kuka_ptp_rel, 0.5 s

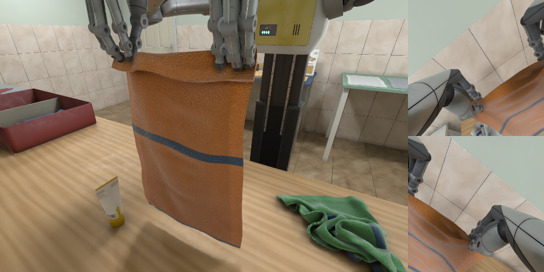R joints 73 41 -58 94 44 -81 65, 784 -115 442, 9 0 -100, 100 -1 9, 2, tips 16 36 135, 26 53 135, 8 56 138, -12 52 132. L joints 107 44 -110 94 63 -50 89, 786 79 443, 9 0 -100, -100 1 -9, 0, tips 17 -40 134, 26 -53 136, 3 -53 135, -11 -51 131. Torso joints 873. Base. Camera 1045 192 473, -77 -45 -45, -50 86 -1

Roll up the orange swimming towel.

R: PTP_REL {A1 0.54, A2 -3.17, A3 -2.32, A4 -9.67, A5 -2.79, A6 7.52, A7 -2.49}
R: GRIP(0.0)
L: PTP_REL {A1 -3.71, A2 -4.06, A3 0.07, A4 -9.46, A5 -2.50, A6 3.50, A7 -1.98}
